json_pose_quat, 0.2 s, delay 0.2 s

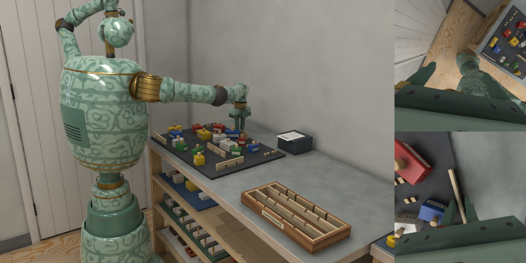R 623 -305 39, 0 -2 -100, 95 -31 0, 22. L 287 240 485, 10 0 -100, 0 -100 0, 110. Base. Camera -875 -1278 680, 72 61 -34, 64 -77 -1
{"right": {"position": [0.623, -0.305, 0.039], "rotation": [0.006, 0.810, 0.586, -0.006], "gripper": 0.022}, "left": {"position": [0.287, 0.240, 0.485], "rotation": [0.002, 0.999, 0.003, 0.048], "gripper": 0.110}, "base": [0.000, 0.000, 0.000]}

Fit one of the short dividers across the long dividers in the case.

{"right": {"position": [0.622, -0.305, 0.040], "gripper": 0.000}}
